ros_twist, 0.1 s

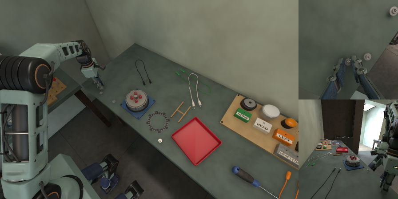R 473 384 32, -1 0 -100, -69 -72 1, 17. Base. Camera 316 -253 689, 35 41 -84, 66 -75 -9

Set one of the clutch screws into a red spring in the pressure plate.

twist: {linear: {x: 0.000, y: 0.000, z: 0.035}, angular: {x: 0.00, y: 0.00, z: 0.00}}
gripper: {position: 0.000}
cmd_vel: {linear: {x: 0.000, y: 0.000}, angular: {z: 0.00}}
